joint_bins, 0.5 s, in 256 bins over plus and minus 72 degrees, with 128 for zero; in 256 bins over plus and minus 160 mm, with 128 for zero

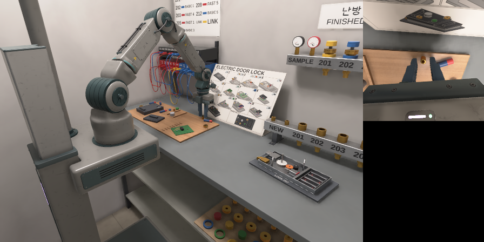R joints -18 49 -14 95 17 38 -13, 602 84 39, 0 0 -100, 15 -99 0, 26. Torso joints 543. Base. Camera -220 -750 511, 57 72 -40, 77 -64 -5

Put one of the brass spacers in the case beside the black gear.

128 129 128 128 128 127 128 61 128 128 128 128
